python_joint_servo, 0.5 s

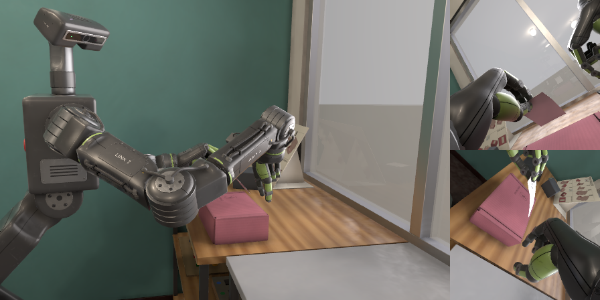R joints 57 54 -33 89 96 -90 -56, 499 -298 162, 14 -3 -99, 16 99 0, 20, tips 15 22 124, 15 71 125, 6 44 74, -10 40 66, -22 39 59. L joints 41 0 -78 113 128 87 -116, 449 -117 195, 86 -10 -50, -49 7 -87, 0, tips 15 -43 123, 24 -53 125, 7 -53 125, -10 -42 56, -22 -42 51. Torso joints 350. Base. Camera 51 -1145 444, 36 92 -17, 93 -36 2
right.servo_j([0.987, 0.938, -0.574, 1.552, 1.668, -1.578, -0.985])
right.gripper.move(0.020)
right.move_thumb(0.015, 0.022, 0.124)
right.move_index(0.015, 0.071, 0.125)
right.move_middle(0.006, 0.044, 0.074)
right.move_ring(-0.010, 0.040, 0.066)
right.move_little(-0.022, 0.039, 0.059)
left.servo_j([0.713, -0.007, -1.358, 1.973, 2.241, 1.519, -2.021])
left.gripper.move(0.000)
left.move_thumb(0.015, -0.043, 0.123)
left.move_index(0.024, -0.053, 0.125)
left.move_middle(0.007, -0.053, 0.125)
left.move_ring(-0.010, -0.042, 0.056)
left.move_little(-0.022, -0.042, 0.051)
torso.move(0.350)
base.move(0.000, 0.000, 0.000)

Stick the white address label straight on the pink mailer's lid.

right.servo_j([0.986, 0.938, -0.574, 1.551, 1.668, -1.578, -0.987])
right.move_little(-0.021, 0.040, 0.059)
left.servo_j([0.696, 0.026, -1.371, 1.919, 2.226, 1.458, -1.950])
left.move_thumb(0.018, -0.060, 0.116)
left.move_index(0.022, -0.044, 0.121)
left.move_middle(0.005, -0.044, 0.120)
left.move_ring(-0.011, -0.041, 0.057)
